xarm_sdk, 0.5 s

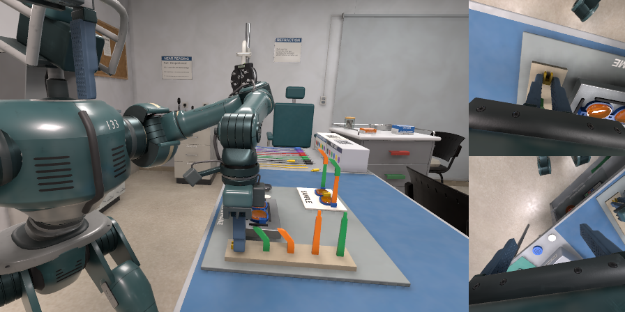R 378 -176 304, 0 0 -100, 0 100 0, 110. L 426 116 32, 2 2 -100, -49 87 1, 16. Base. Camera 662 -257 300, -55 81 -23, 82 57 3
right.set_servo_cartesian([377.8, -175.6, 304.1, -180.0, 0.0, -180.0])
right.set_gripper_position(850)
left.set_servo_cartesian([426.0, 115.8, 32.1, 179.6, 1.8, -150.7])
left.set_gripper_position(127)
base.move(0.0, 0.0, 0.0)

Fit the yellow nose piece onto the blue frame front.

left.set_servo_cartesian([425.6, 116.4, 47.1, 179.6, 1.8, -150.6])
left.set_gripper_position(0)
